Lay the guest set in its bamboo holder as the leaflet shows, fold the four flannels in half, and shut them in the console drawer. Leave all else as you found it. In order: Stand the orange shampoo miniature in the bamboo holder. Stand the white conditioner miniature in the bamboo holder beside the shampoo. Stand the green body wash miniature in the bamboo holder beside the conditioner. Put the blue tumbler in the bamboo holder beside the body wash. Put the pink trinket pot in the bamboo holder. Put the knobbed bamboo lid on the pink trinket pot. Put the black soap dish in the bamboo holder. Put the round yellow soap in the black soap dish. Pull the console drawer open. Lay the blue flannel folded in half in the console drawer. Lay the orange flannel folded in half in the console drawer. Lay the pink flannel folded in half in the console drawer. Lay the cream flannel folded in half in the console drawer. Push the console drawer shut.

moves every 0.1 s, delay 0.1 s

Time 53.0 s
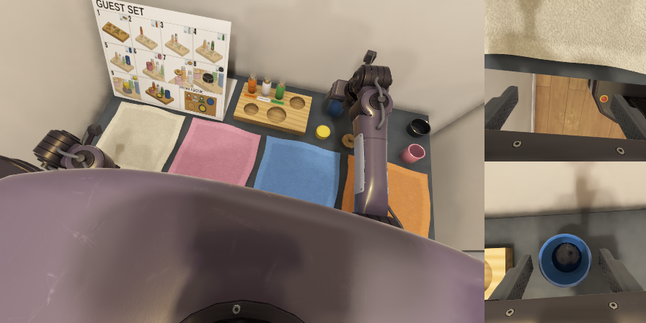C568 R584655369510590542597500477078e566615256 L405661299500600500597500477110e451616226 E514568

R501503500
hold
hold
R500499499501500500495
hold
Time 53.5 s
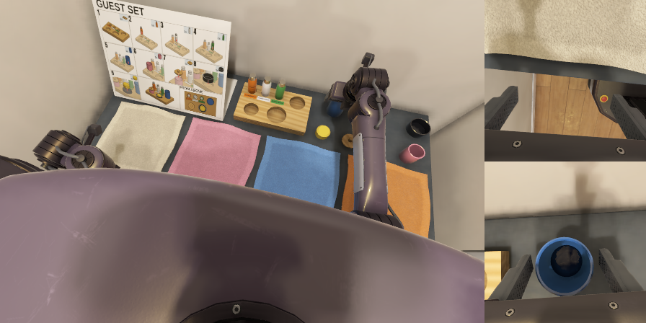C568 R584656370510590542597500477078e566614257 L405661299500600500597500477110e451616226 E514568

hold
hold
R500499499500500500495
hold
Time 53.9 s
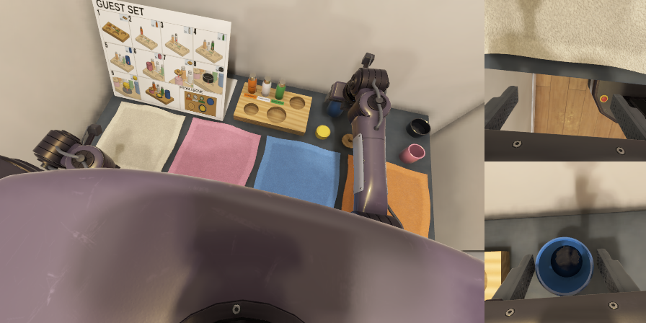C568 R584656370510590543597500477068e566614257 L405661299500600500597500477110e451616226 E514568

R500499499500500500495
hold
R500499499500500500495
hold
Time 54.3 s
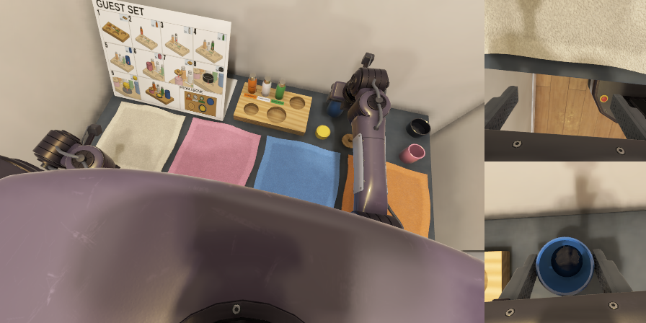C568 R584656370510590543597500477058e566614257 L405661299500600500597500477110e451616226 E514568

R501499499500500500495
hold
R500500499500500500495
hold
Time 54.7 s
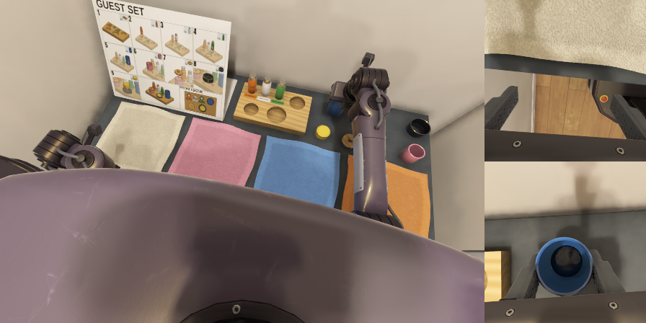C568 R584656370510590542597500477054e566614257 L405661299500600500597500477110e451616226 E514568

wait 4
R500494499
R500487499
R499479500
R496475500500499500500
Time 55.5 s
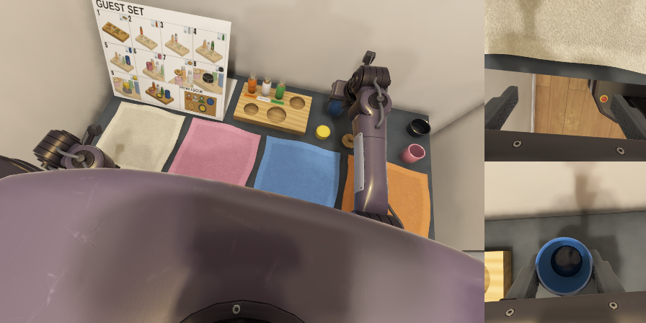C568 R584654370510590542597500477053e566614257 L405661299500600500597500477110e451616226 E514568

R487476500500497500500
R479481501500496500500
R473488503500495500500
R470493503501495500500
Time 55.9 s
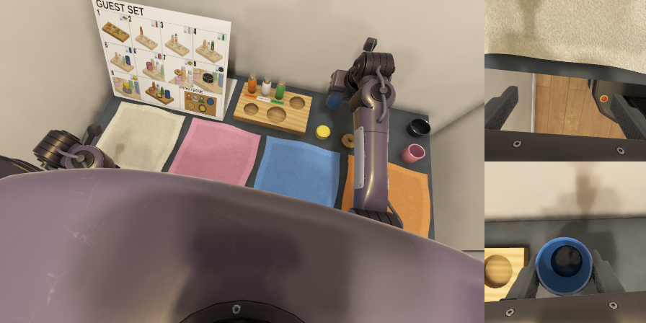C568 R579645370508590542598500481053e565614259 L405661299500600500597500477110e451616226 E514568

R470497502500495500500
R470499502500495500500
R470500503500496501500
R470501503500497501500
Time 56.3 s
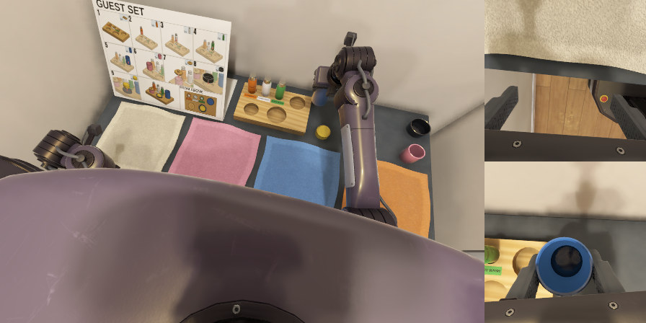C568 R565643372505590543599499489053e563613260 L405661299500600500597500477110e451616226 E514568

R473503503
R477506503
R483508502
R490508501
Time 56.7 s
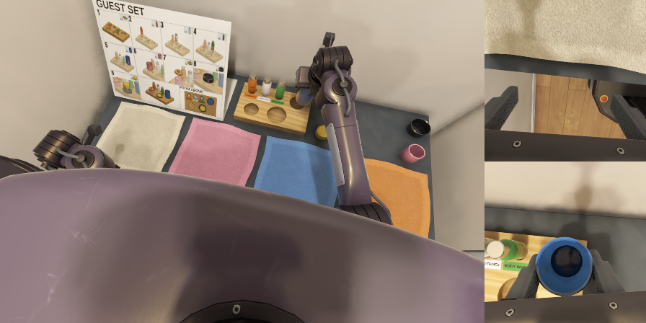C568 R553645374504590543600500491053e561613261 L405661299500600500597500477110e451616226 E514568

R496505499
hold
hold
hold
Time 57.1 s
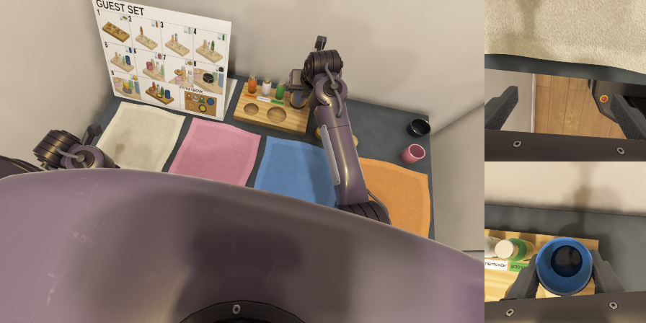C568 R550648374504590543600500491053e560612261 L405661299500600500597500477110e451616226 E514568

R500499499
R500501499
R501502499500500499500
R501502498
R501502498
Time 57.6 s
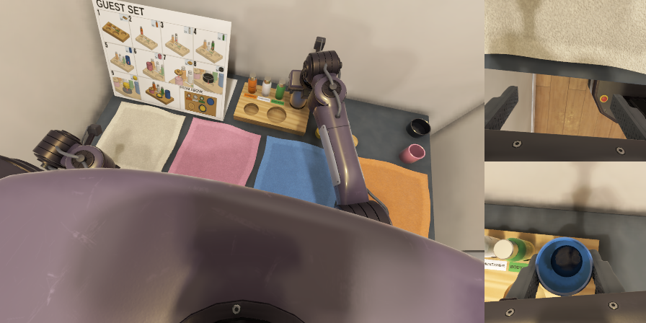C568 R550649374504590543600499491053e560612262 L405661299500600500597500477110e451616226 E514568

R501503498
R501503499
R501503499
R500502499
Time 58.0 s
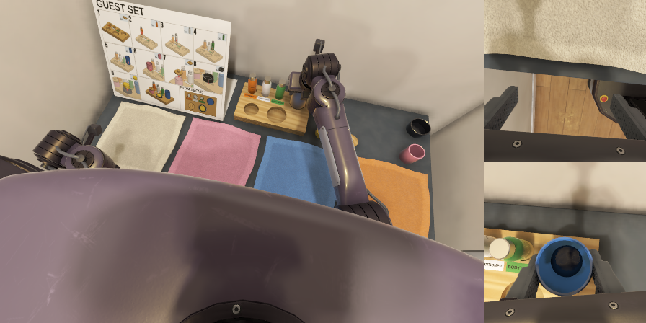C568 R550650374504590543600499491053e561613261 L405661299500600500597500477110e451616226 E514568

R500502499
R500503499
R501503499
R501503499
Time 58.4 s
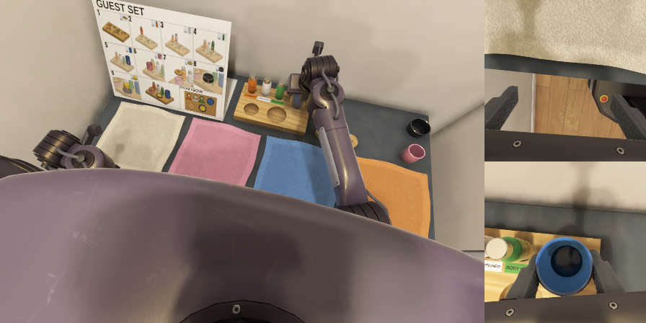C568 R550652374504590543600499491053e560613261 L405661299500600500597500477110e451616226 E514568

R501503499
R501503499501500500500
R501503499
hold
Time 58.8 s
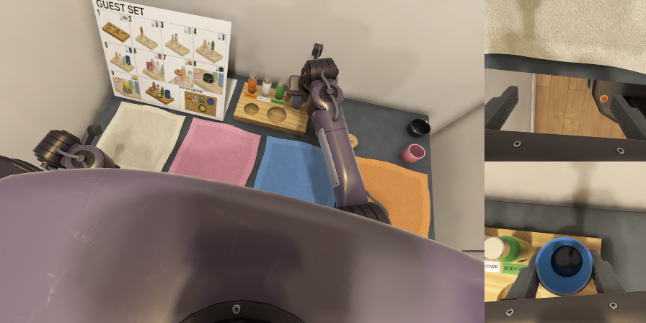C568 R550653374504590544600500491053e560613261 L405661299500600500597500477110e451616226 E514568

R501499499500500500500
hold
hold
hold
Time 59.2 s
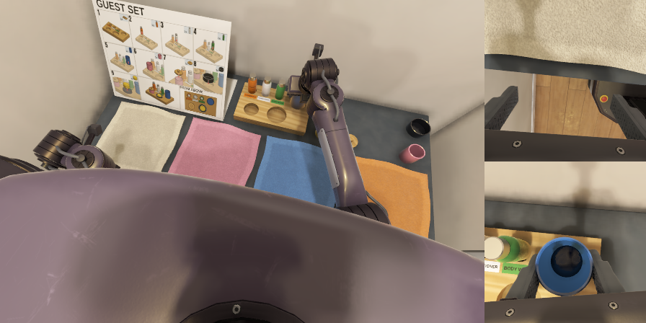C568 R550653374504590543600500491053e560613261 L405661299500600500597500477110e451616226 E514568

hold
hold
R500499499500500500510
R500500499500500500508
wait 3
